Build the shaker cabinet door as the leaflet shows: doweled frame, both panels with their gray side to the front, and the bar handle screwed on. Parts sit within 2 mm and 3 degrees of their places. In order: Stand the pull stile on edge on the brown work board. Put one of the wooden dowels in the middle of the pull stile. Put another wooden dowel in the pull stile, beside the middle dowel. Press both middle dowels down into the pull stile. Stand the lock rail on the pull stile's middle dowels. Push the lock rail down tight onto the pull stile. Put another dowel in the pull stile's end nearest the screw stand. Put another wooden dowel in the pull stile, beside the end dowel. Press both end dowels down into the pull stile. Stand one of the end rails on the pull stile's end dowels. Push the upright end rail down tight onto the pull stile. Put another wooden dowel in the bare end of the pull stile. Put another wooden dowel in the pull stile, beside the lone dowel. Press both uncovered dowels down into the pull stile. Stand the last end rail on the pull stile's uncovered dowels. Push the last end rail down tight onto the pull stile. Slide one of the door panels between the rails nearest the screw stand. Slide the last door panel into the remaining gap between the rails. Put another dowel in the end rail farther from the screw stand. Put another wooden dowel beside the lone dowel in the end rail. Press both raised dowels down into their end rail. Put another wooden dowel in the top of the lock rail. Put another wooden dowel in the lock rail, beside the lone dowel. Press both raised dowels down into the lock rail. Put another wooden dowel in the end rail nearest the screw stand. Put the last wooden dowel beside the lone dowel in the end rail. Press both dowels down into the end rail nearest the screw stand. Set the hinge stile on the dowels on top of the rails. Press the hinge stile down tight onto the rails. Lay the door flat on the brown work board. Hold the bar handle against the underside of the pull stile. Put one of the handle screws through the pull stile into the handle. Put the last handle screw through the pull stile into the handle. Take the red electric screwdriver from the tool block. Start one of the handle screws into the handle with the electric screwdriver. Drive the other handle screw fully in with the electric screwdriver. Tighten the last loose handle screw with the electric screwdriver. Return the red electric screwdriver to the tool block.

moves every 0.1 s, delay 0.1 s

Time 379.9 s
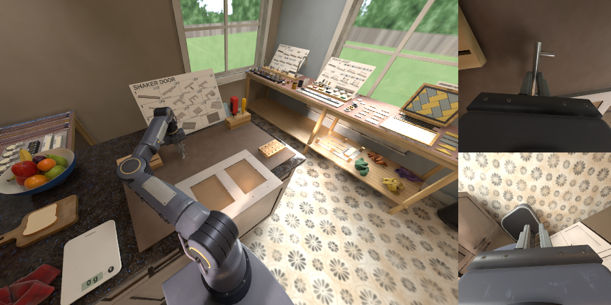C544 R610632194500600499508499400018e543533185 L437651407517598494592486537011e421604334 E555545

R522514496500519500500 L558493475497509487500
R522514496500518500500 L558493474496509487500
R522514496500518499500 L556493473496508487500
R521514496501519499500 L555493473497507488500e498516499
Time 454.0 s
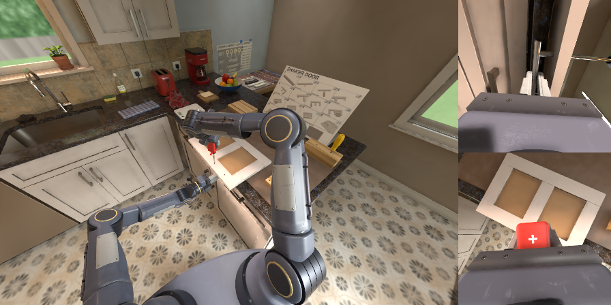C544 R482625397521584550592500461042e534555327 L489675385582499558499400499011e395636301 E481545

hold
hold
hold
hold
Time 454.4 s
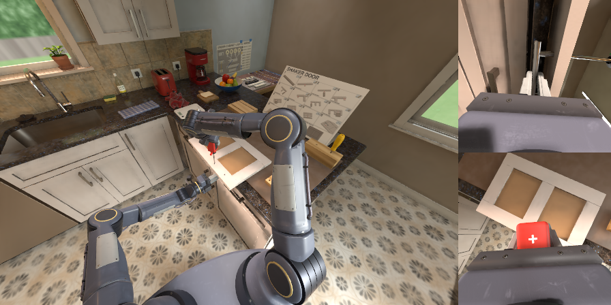C544 R482625397521584550592500461042e534555327 L489675385582499558499400499011e395636301 E481545

hold
hold
hold
hold
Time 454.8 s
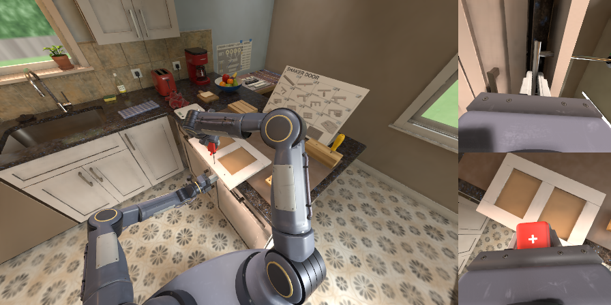C544 R482625397521584550592500461042e534555327 L489674385582499558499400499011e395636301 E481545

hold
hold
hold
hold
hold
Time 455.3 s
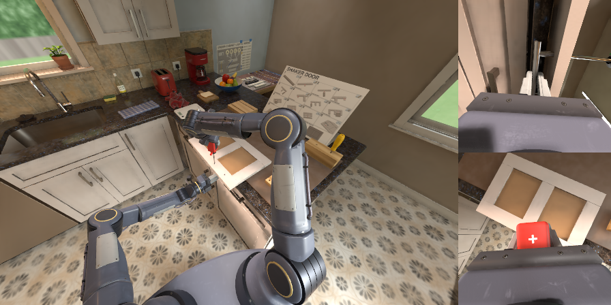C544 R482625397521584550592500461042e534555327 L489674385582499558499400499011e395636301 E481545

hold
R501500498
R501495498
R501488498 L500499499
R500481498 L500500499
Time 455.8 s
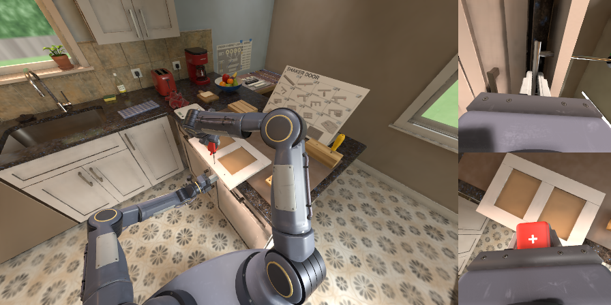C544 R483624397521584549592500460042e534555326 L489674384582499558499400499011e395636301 E481545

R500481498 L500501499
R500485499 L500502499
R500492499
hold
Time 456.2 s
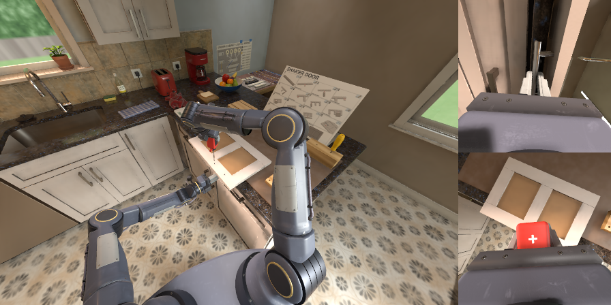C544 R483618397521585549592500460042e534553325 L489675385582498557498400499011e395636301 E481545

hold
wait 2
L500501499
L500499499499499501511
hold
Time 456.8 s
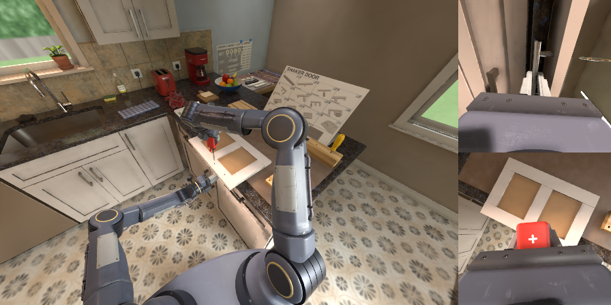C544 R482618397521585549592500460042e534553325 L489674385582498558498400499011e395637301 E481545

hold
hold
R502498499 L499499498
R508497501e506502503 L494499494
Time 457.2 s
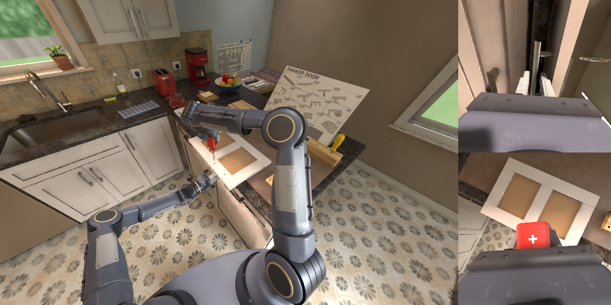C544 R482618397521585549592500460042e534553325 L489674385581499558499400499022e395636301 E481545

R518496503500501500500 L486499488
R533494507500503500500 L476500480
R545492510500504500500 L469499474500501501500
R553491512500504500500 L468493466497501506500
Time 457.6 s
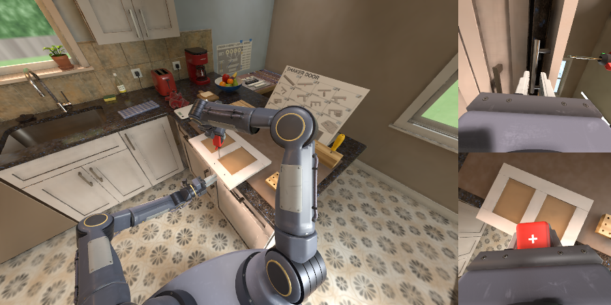C544 R492617399523585548591500458042e539552325 L482674379581499558499400499022e390635297 E481545

R554491513500504500500 L471486460494502511500
R556490514500504500500 L472481455493503514500
R554490513500504500500 L474480455492503515500
R556491513500504500500e523500494 L474479454491503516500
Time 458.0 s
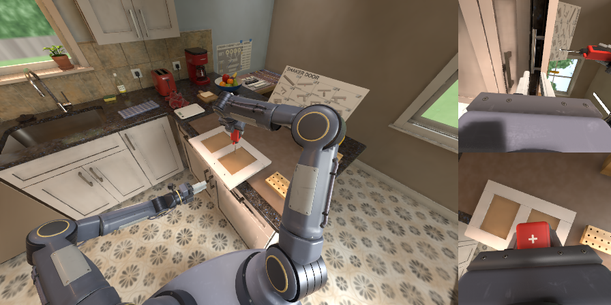C544 R515613405525585547588500453042e550550320 L469669363582516556514401507022e376620285 E481545

R556491513500504500500e522501495 L473479453491503517500
R555491513500504500500e518501496 L474479454492503516500
R554490514500504500500e515502497 L474479454492503516500
R554491513500504500500e514503499 L474478454491503516500
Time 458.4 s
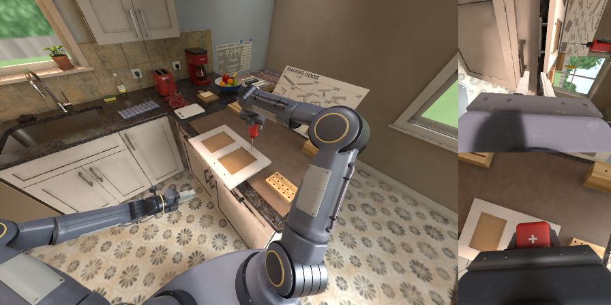C544 R538610411528585545585500448042e559549317 L457661344577541550537409518022e374587273 E481545

R556490513500504499500e514504500 L473477453491503517500
R555490513500504500500 L473478454491503516500
R555491513500504500500 L472478453491503516500
R555491513500504500500 L471478453491503516500
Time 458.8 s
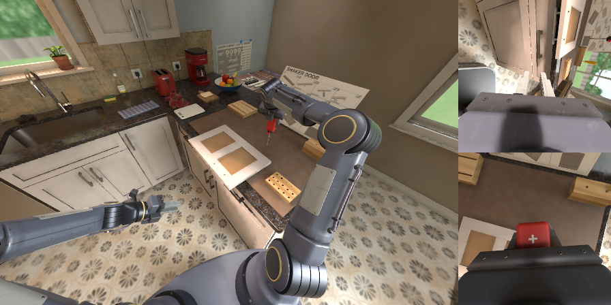C544 R561607417530585542582499443042e565551317 L445652325566563541558423527022e389556258 E481545

R554491513501504499500 L471478453491503516500
R553491513501504499500 L471478454491503516500
R554491513500504500500 L470477452491503516500
R553490513500505500500 L469477452491503516500
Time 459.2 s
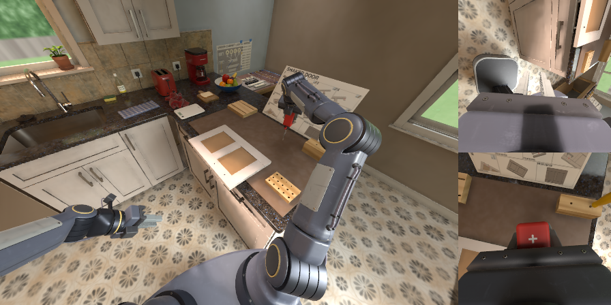C544 R584604423533585541579499439042e569555320 L433643306550581530575442532022e408539238 E481545

R548491512500504500500 L470478453491504516500
R537493509500503499500 L469477453491503516500
R526494505 L468476452491503517500
R512495501501501499500 L468476451491503517500
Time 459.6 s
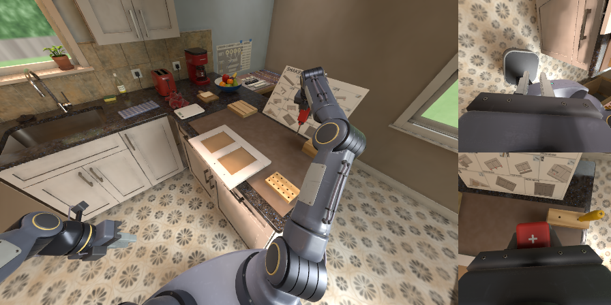C544 R602602428534586538576499435042e571564328 L421634287532593518587464535022e424535218 E481545

L468475451490503517500
L469476453490503516500
L471477456491503515500
L477482466493502512500
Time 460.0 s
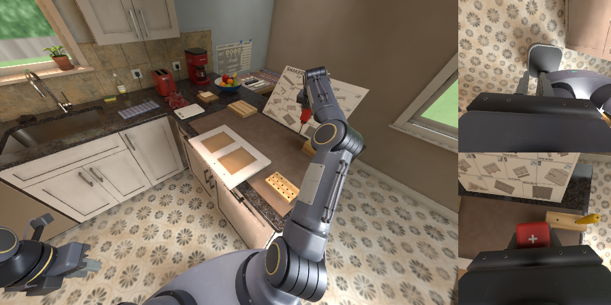C544 R604601428535585539575499434042e572566329 L408624268509599505593489534022e440537204 E481545

L484487476495501508500
L491493488
hold
hold
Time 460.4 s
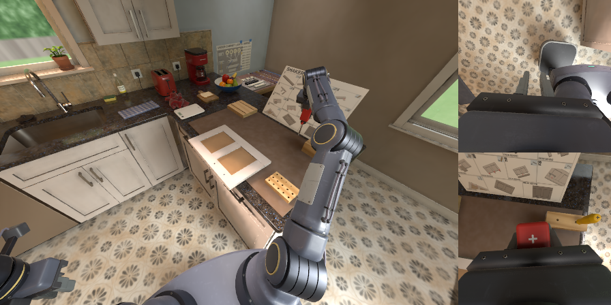C544 R604601428535585539575499434042e571566329 L402620260500600500594500533022e447539200 E481545

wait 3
L499500498
L499501498
hold
hold
